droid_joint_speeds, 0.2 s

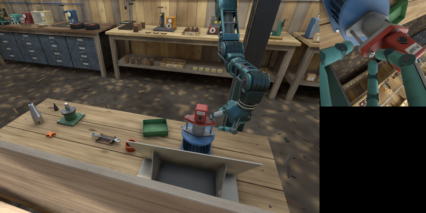R joints -108 39 54 -3 -97 138, 17 426 213, 60 -35 -72, 62 -36 70, 33, tips 0 -46 152, 12 7 152, -12 7 152. Torso joints 834. Base. Camera 50 1076 692, 27 -78 -56, -95 -32 -1

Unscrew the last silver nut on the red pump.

[0.19, 0.39, -0.90, 0.03, 0.45, 0.94, 0.77, 0.000, 0.000, 0.000, 0.000, 0.000, 0.000, 0.000, 0.000, 0.000, 0.000, 0.000, 0.000, 0.00]
